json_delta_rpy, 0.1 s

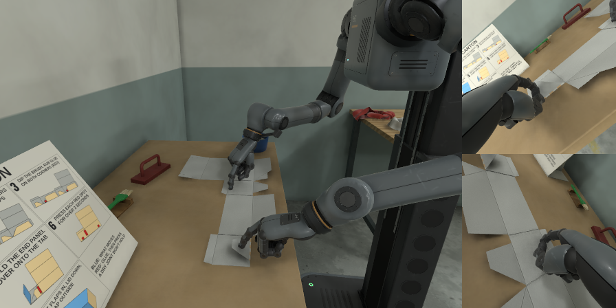R 431 -2 20, -15 -12 -98, 78 60 -19, 0, tips 35 77 94, 30 115 117, 6 40 65, -13 37 59. L 347 360 15, 19 -3 -98, -98 4 -19, 0, tips 35 -77 95, 29 -109 121, 6 -40 65, -13 -38 60. Base. Camera 358 841 440, 13 -92 -37, -99 -14 -1

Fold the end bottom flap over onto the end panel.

{"right": {"index": {"index_x": -0.1, "index_y": -2.4, "index_z": 0.8}}, "left": {"position": {"x": 4.0, "y": 0.3, "z": -5.0}, "rotation": {"roll": 0.1, "pitch": 0.5, "yaw": 0.0}}}
